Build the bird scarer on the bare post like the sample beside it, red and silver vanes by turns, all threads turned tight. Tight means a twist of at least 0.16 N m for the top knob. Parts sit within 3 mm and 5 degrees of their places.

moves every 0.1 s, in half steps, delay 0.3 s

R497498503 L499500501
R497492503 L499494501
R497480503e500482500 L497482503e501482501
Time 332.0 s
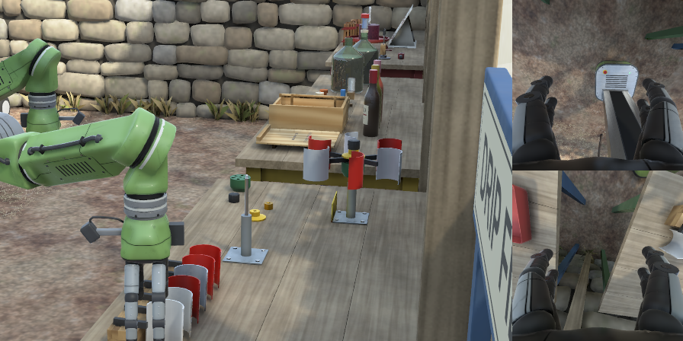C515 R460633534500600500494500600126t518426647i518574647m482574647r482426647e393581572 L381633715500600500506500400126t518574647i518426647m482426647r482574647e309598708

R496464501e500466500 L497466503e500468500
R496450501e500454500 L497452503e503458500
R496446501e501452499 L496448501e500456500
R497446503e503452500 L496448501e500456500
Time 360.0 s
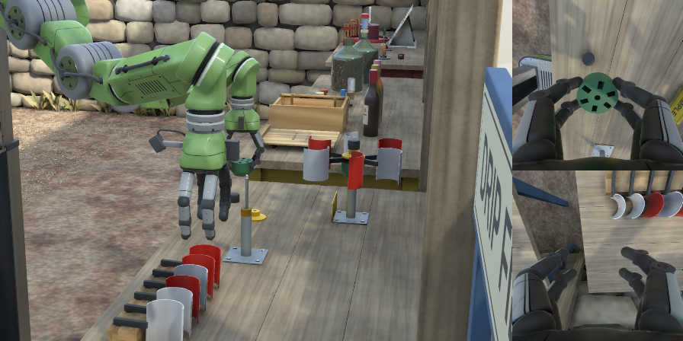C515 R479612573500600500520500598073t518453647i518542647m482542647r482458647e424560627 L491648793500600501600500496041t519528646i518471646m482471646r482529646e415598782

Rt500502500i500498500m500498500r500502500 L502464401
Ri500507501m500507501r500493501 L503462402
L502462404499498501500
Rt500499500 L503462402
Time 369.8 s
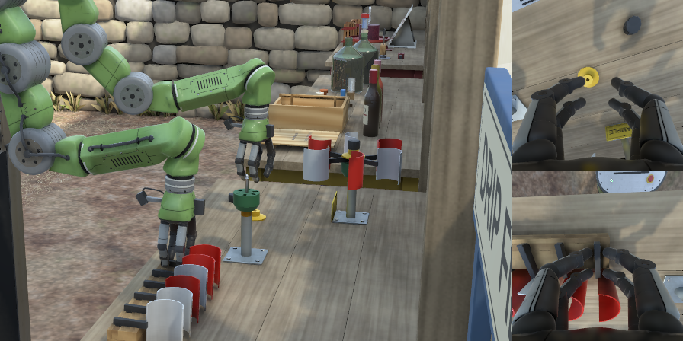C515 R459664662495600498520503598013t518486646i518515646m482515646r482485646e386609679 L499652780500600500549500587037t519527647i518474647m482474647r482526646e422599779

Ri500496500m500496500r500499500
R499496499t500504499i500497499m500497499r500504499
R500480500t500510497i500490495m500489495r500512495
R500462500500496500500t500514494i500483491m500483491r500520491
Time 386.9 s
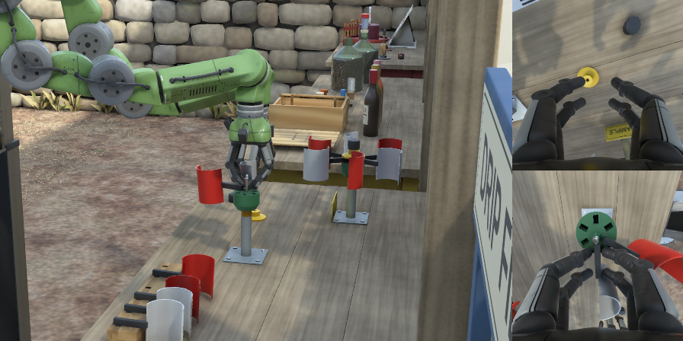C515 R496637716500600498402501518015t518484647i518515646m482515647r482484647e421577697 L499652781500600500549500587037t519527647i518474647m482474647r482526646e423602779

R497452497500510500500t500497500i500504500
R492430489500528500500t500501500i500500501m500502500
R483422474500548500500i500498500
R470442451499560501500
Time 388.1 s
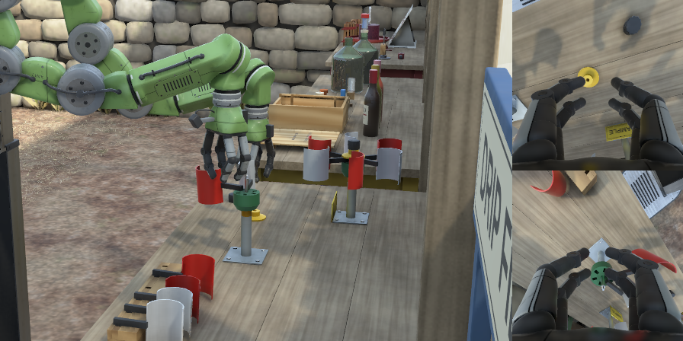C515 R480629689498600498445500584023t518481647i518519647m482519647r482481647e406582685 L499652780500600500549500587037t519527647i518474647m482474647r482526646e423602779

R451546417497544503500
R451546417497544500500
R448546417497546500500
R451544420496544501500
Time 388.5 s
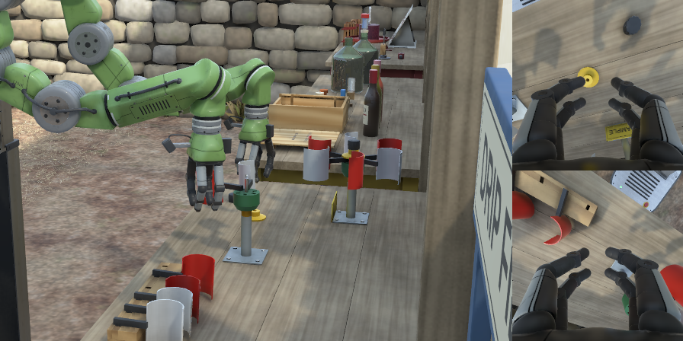C515 R470639671496600498476501597023t518481647i518519647m482519647r482481647e396589679 L499652781500600500549500587037t519527647i518474647m482474647r482526646e423602779

R455540427496540501500
R464532443497532500500
R475522460497522500500
R486510480497510500500
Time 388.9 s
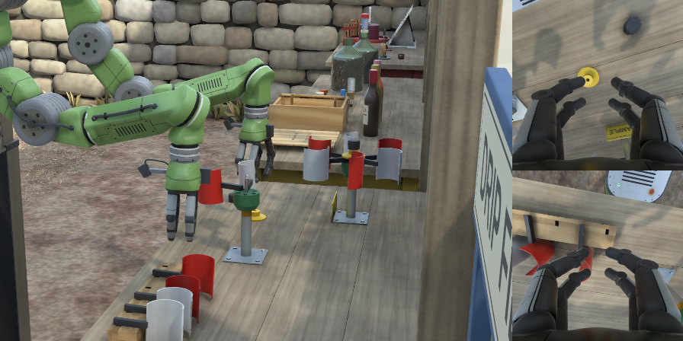C515 R460649654495600498508502600023t518481647i518519647m482519647r482481647e389595676 L499652780500600500549500587037t519527647i518474647m482474647r482526646e423602779

R494502494
R497500500500500500500
hold
R499502501
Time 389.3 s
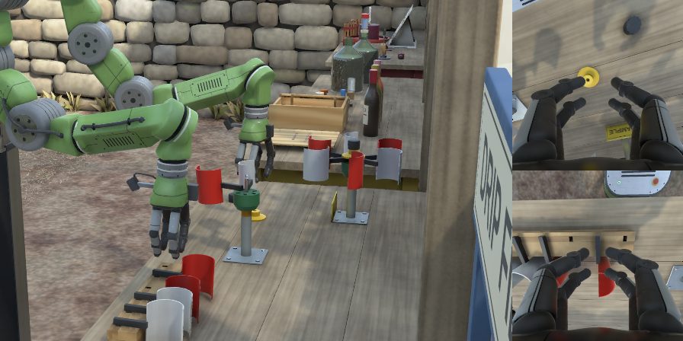C515 R456652648495600497518503598023t518481647i518519647m482519647r482481647e387596676 L499652780500600500549500587037t519527647i518474647m482474647r482526646e423602779

R499514501
R499530501500502500500
R497540500
R497540500t500503500i500497500m500496499r500504499
R496534499500500500500t500505500i500495500m500494499r500506499
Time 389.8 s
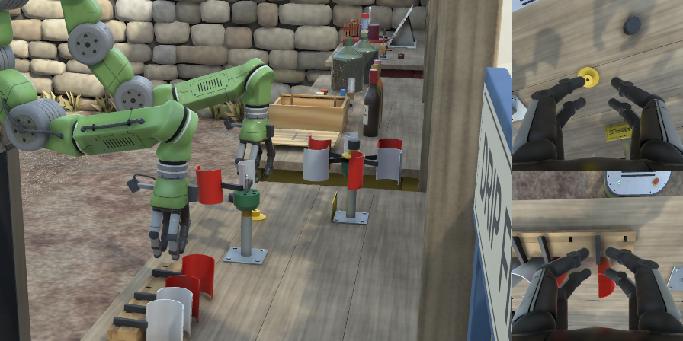C515 R456654648495600498519503598023t518481647i518519647m482519647r482481647e387597676 L499652780500600500549500587037t519527647i518474647m482474647r482526646e423602779

R497526500t500505500i500495500m500494500
R497514500t500505500i500495500m500495500r500505500
Rt500505500i500495500m500496500r500504500
Rt500505500i500495500m500495500r500504500
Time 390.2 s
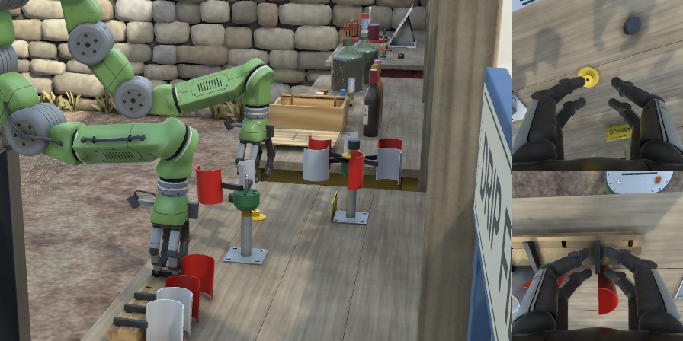C515 R456663648494600498519503598016t518484647i518516647m482515646r482485646e387599676 L499652780500600500549500587037t519527647i518474647m482474647r482526646e423602779

Rt500501500i500495500m500495500r500505500
Rt500501499i500499499m500498499r500501499
Rt500506497i500492496m500491496r500508496
Rt500512494i500485492m500485492r500516492
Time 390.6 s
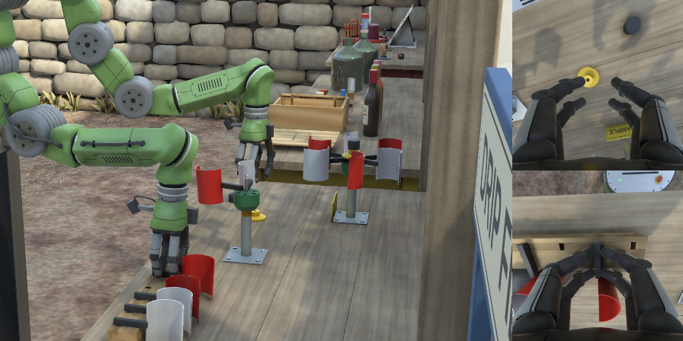C515 R456664648494600498519503598007t518489647i518511647m482511647r482488647e387600676 L499652780500600500549500587037t519527647i518474647m482474647r482526646e423602779

Rt500515493i500481490m500480490r500520490
R499498501t500514494i500482492r500519491
R500498503i500482492m500481491
hold
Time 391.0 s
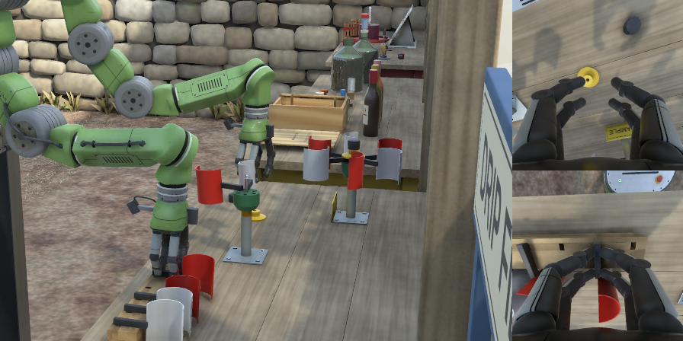C515 R456664648494600498519503598004t518490646i518510646m482510646r482490646e387600676 L499652780500600500549500587037t519527647i518474647m482474647r482526646e423602779

hold
R500480503
R501458504
R510438513500498500500
R518430524500494500500
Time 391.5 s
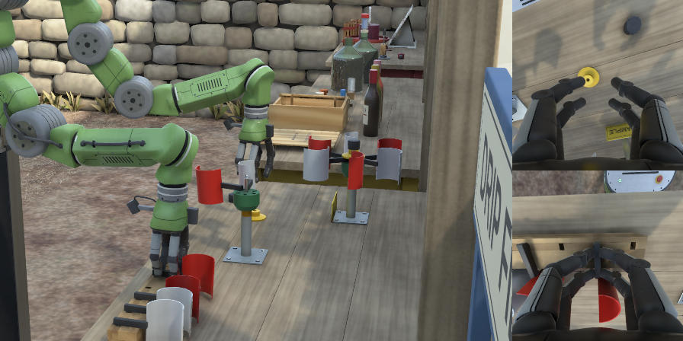C515 R456664648494600498519503598004t518490646i518509646m482509646r482490646e387599676 L499652780500600500549500587037t519527647i518474647m482474647r482526646e423602779

R533434546501488499500
R548442565501484499500
R557446573501482499500
R558446575501482499500
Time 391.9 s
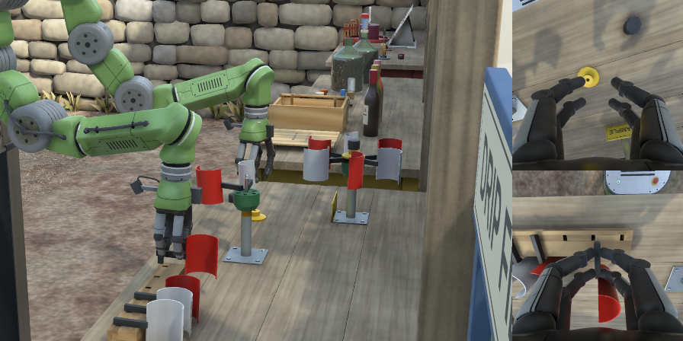C515 R459651652495600498516503599004t518490646i518510646m482509646r482490646e390595676 L499652780500600500549500587037t519527647i518474647m482474647r482526646e423602779

R558446575503482497500
R557446573503480497500
R554446573503480497500
R555446575503482497500
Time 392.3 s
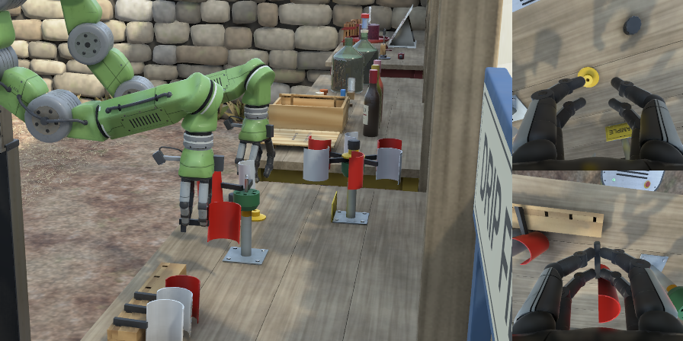C515 R472639668496600497503503600004t518490646i518510646m482509646r482490646e400590679 L499652780500600500549500587037t519527647i518474647m482474647r482526646e423602779

R557446573501482496500
R557446573501482496500
R555446575501482496500
R555448575501482499500
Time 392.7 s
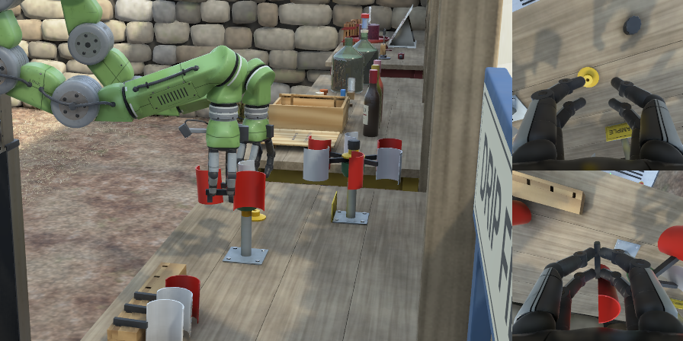C515 R484628684498600498489502599004t518490646i518510646m482509646r482490646e412582684 L499652780500600500549500587037t519527647i518474647m482474647r482526646e423602779

R557462573500480497500
R554482570501480496500
R536528549503488497500
R517568523503494497500
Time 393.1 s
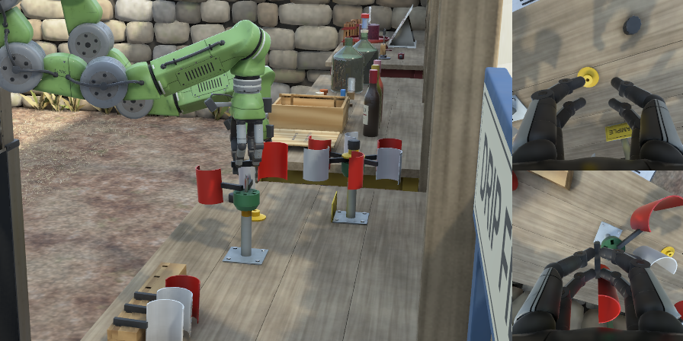C515 R497617700499600498475502597004t518490646i518510646m482509646r482490646e425573691 L499652781500600500549500587037t519527647i518474647m482474647r482526646e423602779

R503576506
R497558500
R496530496
R494510497
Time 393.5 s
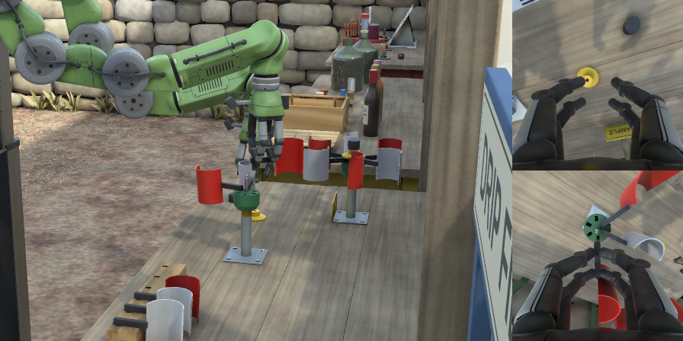C515 R504625710500600499467501594004t518490646i518510646m482509646r482490646e429575695 L499652781500600500549500587037t519527647i518474647m482474647r482526646e423602779

hold
hold
R499502499500494500500t500512494i500483492m500483491r500517492
R497508500500488503500t500510496i500485494m500485493r500515494
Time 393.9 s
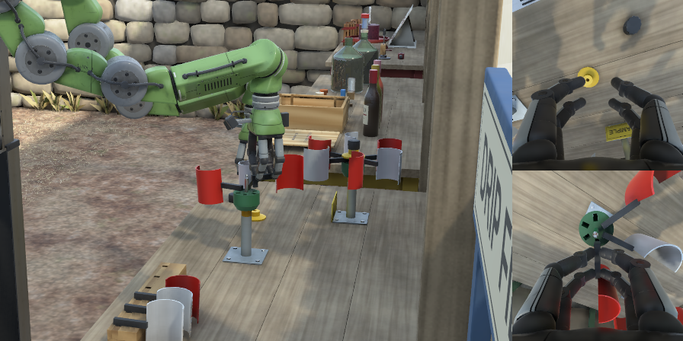C515 R504631710501600499467501594004t518490646i518510646m482509646r482490646e428577695 L499652781500600500549500587037t519527647i518474647m482474647r482526646e423602779

R496514499t500509496i500487494m500486494r500513495
R497518497500500500500i500488495m500488495r500512496
R497522494500508500500t500508496i500489495m500489495r500511495
R499520493500510500500t500508497
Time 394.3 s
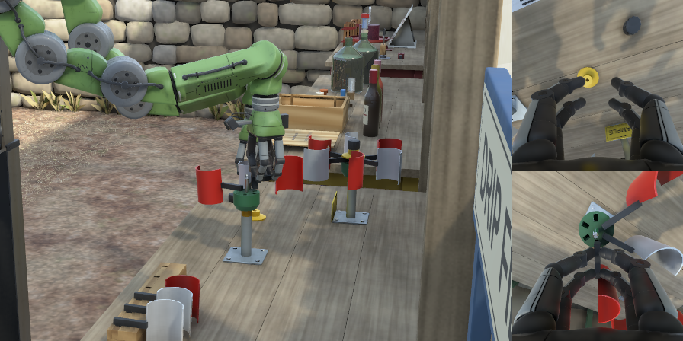C515 R504632710500600499462501593004t518490646i518510646m482509646r482490646e429577695 L499652781500600500549500587037t519527647i518474647m482474647r482526646e423602779

R499512496t500507497i500490495m500489495r500510495
R499502499501502499500i500490496r500510496
Rm500490495
Ri500491496
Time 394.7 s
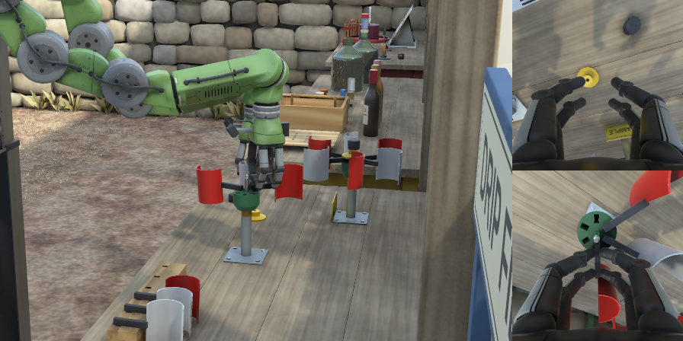C515 R504637709499600499467501594004t518490646i518510646m482510646r482490646e429578694 L499652781500600500549500587037t519527647i518474647m482474647r482526646e423602779

Rt500505498i500493497m500492497r500507497
Rt500502499i500497499m500497499r500502499
Rt500499500i500501500m500501500r500499500
Rt500499500i500501500m500501500r500499500
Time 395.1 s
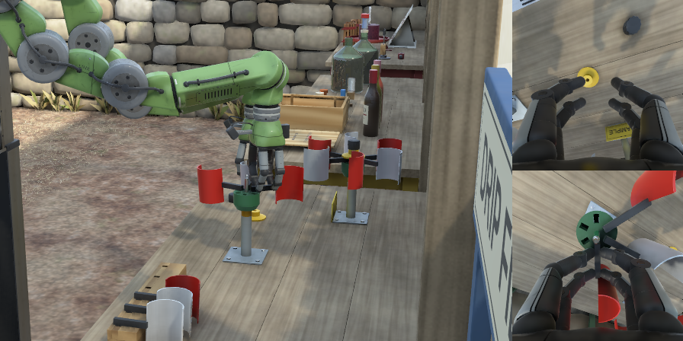C515 R505637709500600500467500594005t518490646i518510646m482510646r482490646e429578694 L499652781500600500549500587037t519527647i518474647m482474647r482526646e423602779

Rt500498500i500502500m500502500r500498500
Rt500498500i500502500m500502500r500498500
R496500499t500497500i500502500m500502500r500498500
Ri500502500m500502500
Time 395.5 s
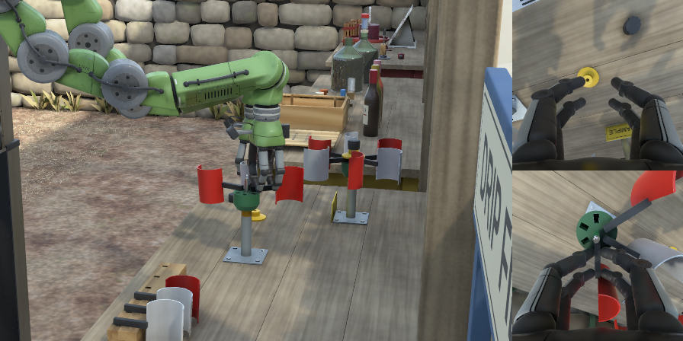C515 R505637709500600500467500594008t518488647i518512646m482512647r482488646e429578694 L499652781500600500549500587037t519527647i518474647m482474647r482526646e423602779

Rt500498500m500502500r500499500
hold
R497494497t500497500i500503500m500503500r500497500
R497476497t500494500i500504500m500504500r500496500
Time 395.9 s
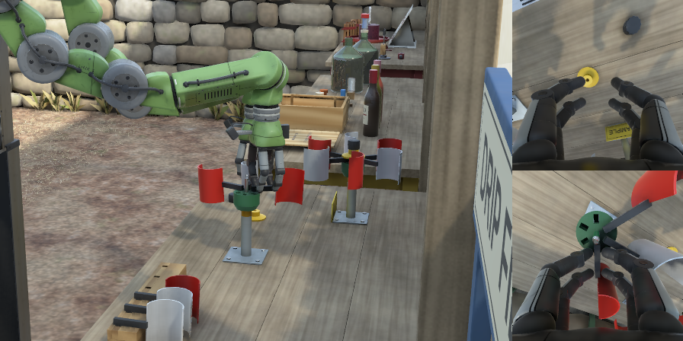C515 R504637709500600500467500594013t518486646i518514646m482514647r482486646e428578694 L499652781500600500549500587037t519527647i518474647m482474647r482526646e423602779

R497452497t500496500i500504500r500496500
R492428489499502501500e503468497 Le503500500
R483416474499504501500e497464489 Le503502500
R468434447499508501500e482480476 Le503502500
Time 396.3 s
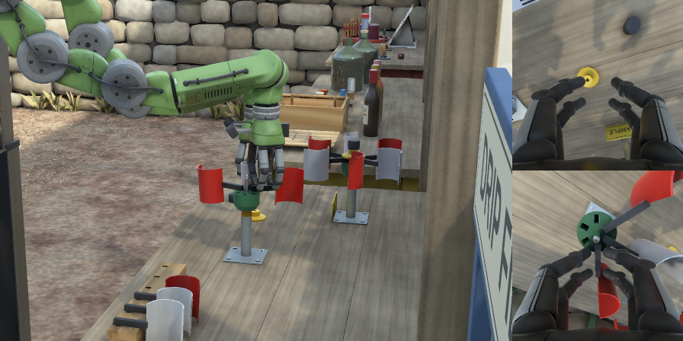C515 R505634709500600500467500594020t518481646i518517646m482517647r482483646e429577694 L499652781500600500549500587037t519527647i518474647m482474647r482526646e423602779

R453466423500512503500
R448498411500514503500
R446520407500514503500
R448532409500512503500
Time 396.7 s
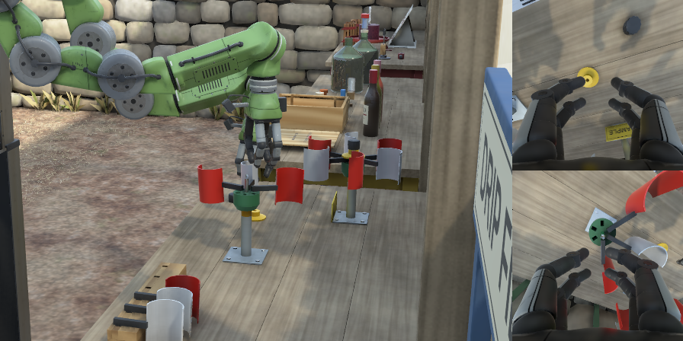C515 R500620702500600499471501596023t518480646i518519646m482519647r482481646e424574690 L499652781500600500549500587037t519527647i518474647m482474647r482526646e423602779

R448534409499512501500
R449534410497514503500
R449532410497514503500
R449532410499512501500
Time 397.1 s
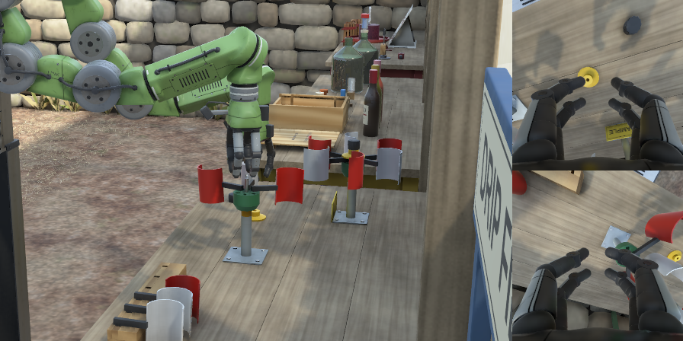C515 R490624682499600500481500598023t518480646i518519646m482519647r482481646e413580681 L499652780500600500549500587037t519527647i518474647m482474647r482526646e423602779

R448532411499512501500
R449532413499514501500
R449532413497514503500
R449532413497514503500
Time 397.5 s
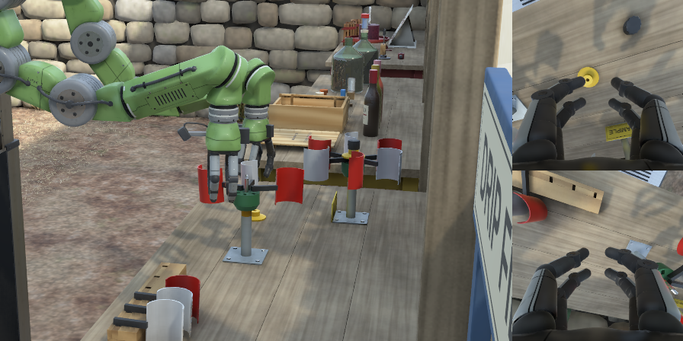C515 R479631663498600499490501600023t518480646i518519646m482519647r482481646e405586675 L499652781500600500549500587037t519527647i518474647m482474647r482526646e423602779

R449534413499512501500
R449532413499512501500
R448532411499514501500
R451530411497514500500
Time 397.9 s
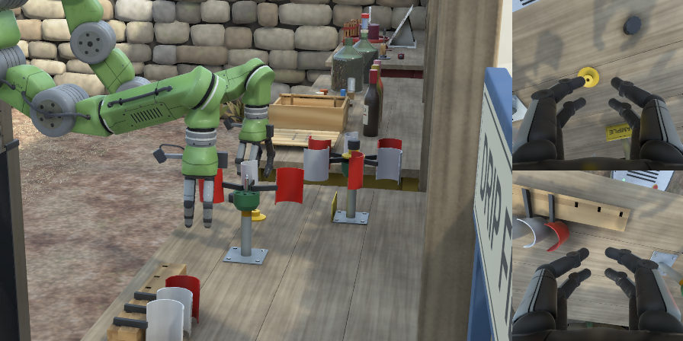C515 R468638644497600499501501600023t518480646i518519646m482519647r482481646e398589670 L499652780500600500549500587037t519527647i518474647m482474647r482526646e423602779

R449532413496512501500
R451532417497512503500
R455528421499512501500
R463522436497510500500
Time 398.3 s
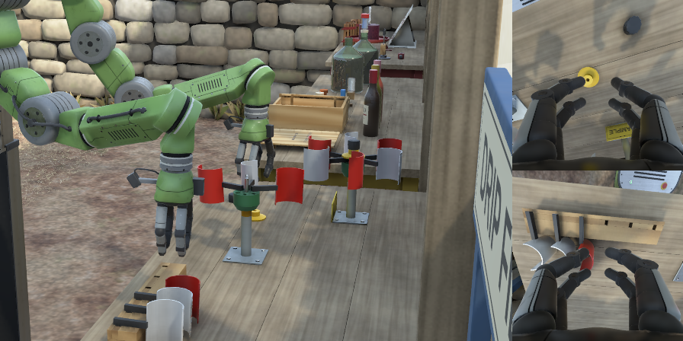C515 R458645625496600499510502599023t518480646i518519646m482519647r482481646e395592665 L499652780500600500549500587037t519527647i518474647m482474647r482526646e423602779

R474514456497508500500
R485506479
R494500494
hold
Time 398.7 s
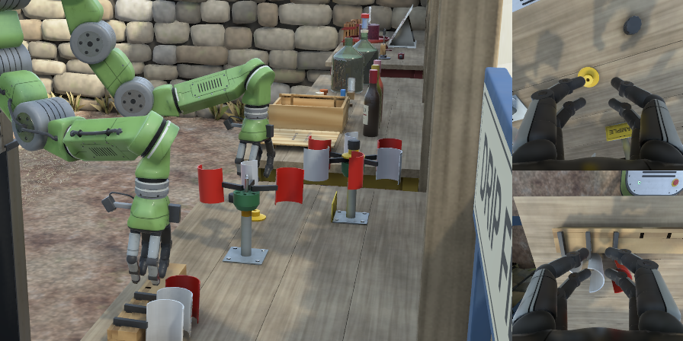C515 R449651609495600498518503598023t518480646i518519646m482519647r482481646e394593660 L499652780500600500549500587037t519527647i518474647m482474647r482526646e423602779

hold
R499498501
hold
R497508500
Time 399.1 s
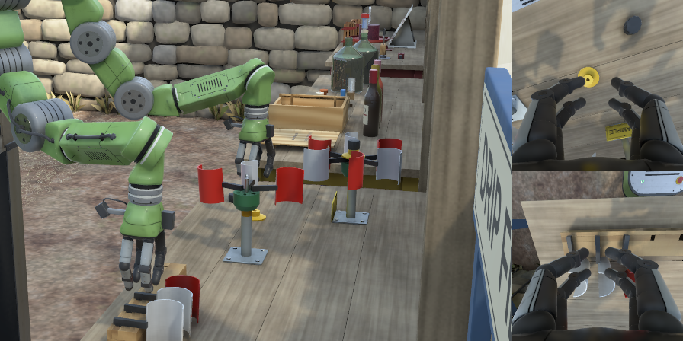C515 R448652607495600498519503598023t518480646i518519646m482519647r482481646e394593660 L499652780500600500549500587037t519527647i518474647m482474647r482526646e423602779

R497522500
R497536500
R497542500
R496538501t500504500i500496500m500495500r500505500
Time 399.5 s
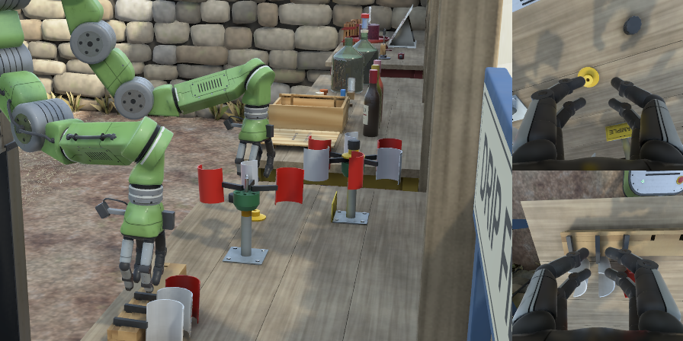C515 R448653607495600498519503598023t518480646i518519646m482519647r482481646e394594660 L499652780500600500549500587037t519527647i518474647m482474647r482526646e423602779

R496530501
R496520501t500504500i500496500m500495500r500505500
Rt500504500i500495500m500495500r500505500
Rt500504500m500495500r500505500
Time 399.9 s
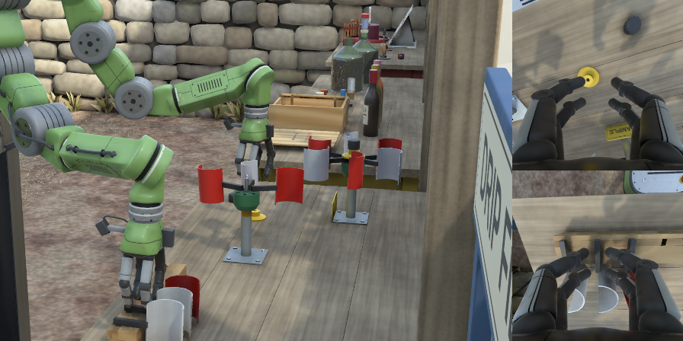C515 R448662607494600498519503598019t518482646i518517646m482517647r482483647e394596660 L499652780500600500549500587037t519527647i518474647m482474647r482526646e423602779

Rt500504500i500495500m500495500r500505500
Rt500504500i500495500m500497500r500505500
Rt500505500i500495500m500500499r500500499
Rt500503499i500495498m500493497r500506497
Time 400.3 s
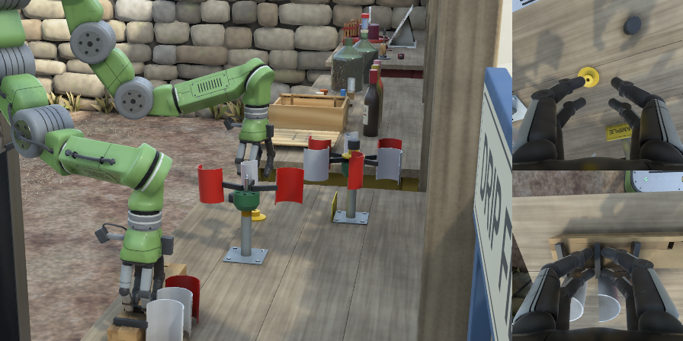C515 R448664607495600498519503598009t518488646i518512646m482512647r482488647e394596660 L499652780500600500549500587037t519527647i518474647m482474647r482526646e423602779

R500488500t500507496i500488494m500485493r500514494
R500470500t500512494i500481490m500478490r500521491
R500444503t500513493i500481490r500521490
R503422506500502500500
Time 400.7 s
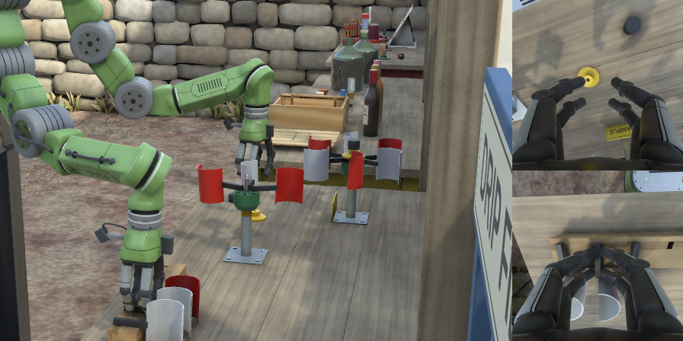C515 R448663607495600498519503598006t518489647i518511647m482511647r482489647e394596660 L499652780500600500549500587037t519527647i518474647m482474647r482526646e423602779

R508410517t500512494i500482491
R516404531501504499500
R526410550501508499500
R540426570500512500500
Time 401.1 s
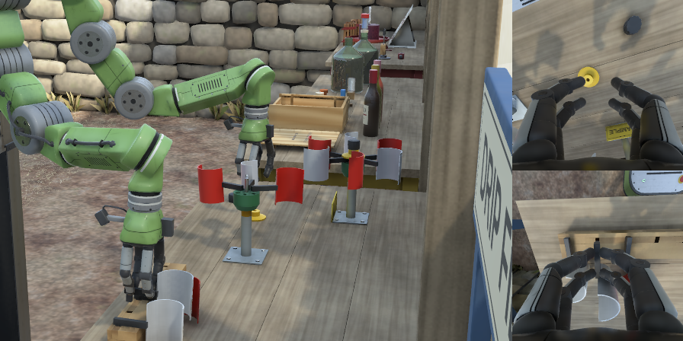C515 R449651608495600497520504598004t518490646i518509646m482510646r482490647e394592661 L499652780500600500549500587037t519527647i518474647m482474647r482526646e423602779

R549450586500514500500
R554472593501516499500
R555488597501516499500
R555494597501516499500
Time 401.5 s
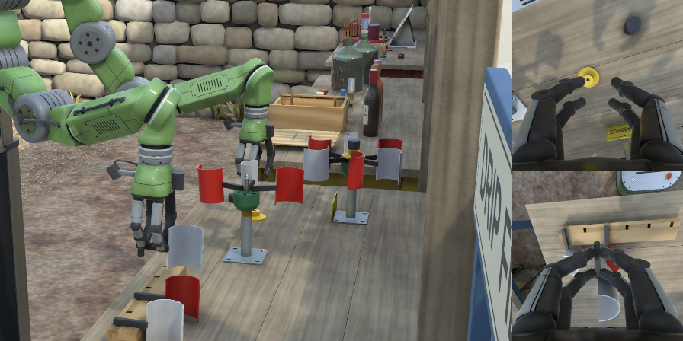C515 R455633619496600497526504596004t518490646i518509646m482509647r482490647e396588664 L499652780500600500549500587037t519527647i518474647m482474647r482526646e423602779

R553498599500516497500
R555498597501516496500
R555498597501516496500
R555496597501516496500
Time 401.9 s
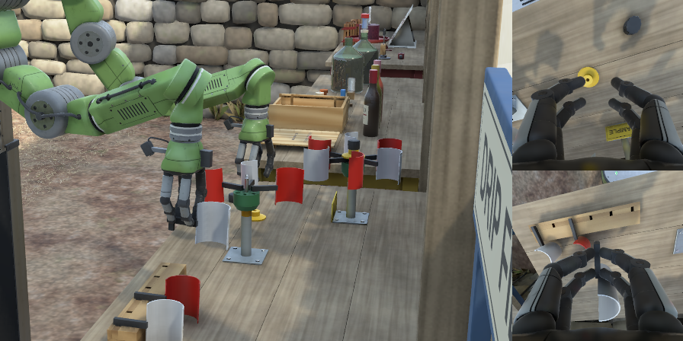C515 R468631640496600497538504593004t518490646i518509646m482509647r482490647e401588670 L499652780500600500549500587037t519527647i518474647m482474647r482526646e423602779

R555498597501516496500
R555498597503516497500
R555496597503516497500
R555496597500516497500
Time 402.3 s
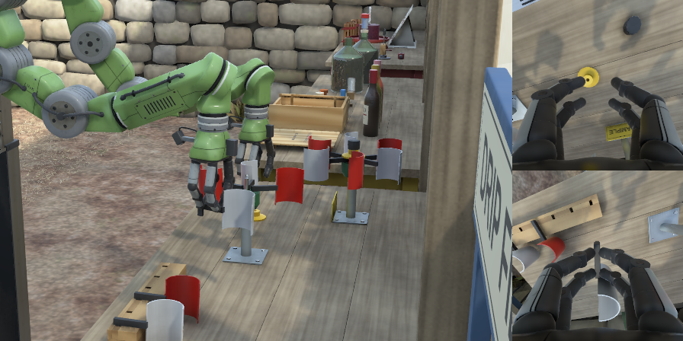C515 R480631661498600498549503587004t518490646i518509646m482509647r482490647e409589676 L499652780500600500549500587037t519527647i518474647m482474647r482526646e423602779

R555498594500516497500
R552498591501516496500
R544496580501512496500
R533496560501510496500
